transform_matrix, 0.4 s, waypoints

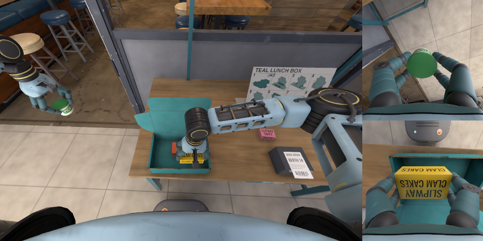R 328 -43 916, 1 0 -100, -1 100 0, 93, tips 19 -53 131, 19 56 131, -19 56 131, -19 -53 132. L 479 482 1040, 0 0 -100, -93 38 0, 38, tips 18 25 131, 19 -28 131, -19 -28 131, -19 26 131. Base. Head 0 54. Camera 126 2 1431, 58 0 -81, 0 -100 0
right matrix: -1.000 -0.015 0.005 0.328 -0.015 1.000 -0.004 -0.043 -0.005 -0.004 -1.000 0.916; gripper: 0.093; thumb: 0.019 -0.053 0.131; index: 0.019 0.056 0.131; middle: -0.019 0.056 0.131; ring: -0.019 -0.053 0.132
left matrix: -0.378 -0.926 0.001 0.479 -0.926 0.378 0.001 0.482 -0.002 0.000 -1.000 1.040; gripper: 0.038; thumb: 0.018 0.025 0.131; index: 0.019 -0.028 0.131; middle: -0.019 -0.028 0.131; ring: -0.019 0.026 0.131
base: 0.000 0.000 0.000
head: 0.000 0.948

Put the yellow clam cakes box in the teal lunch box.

right matrix: -1.000 0.006 0.009 0.326 0.006 1.000 0.001 -0.042 -0.009 0.001 -1.000 0.850; gripper: 0.078; thumb: 0.019 -0.043 0.132; index: 0.019 0.043 0.133; middle: -0.019 0.042 0.133; ring: -0.019 -0.042 0.133
left matrix: -0.378 -0.926 0.002 0.479 -0.926 0.378 0.002 0.482 -0.002 -0.001 -1.000 1.040; gripper: 0.023; thumb: 0.019 0.017 0.128; index: 0.020 -0.016 0.127; middle: -0.018 -0.014 0.127; ring: -0.018 0.012 0.127
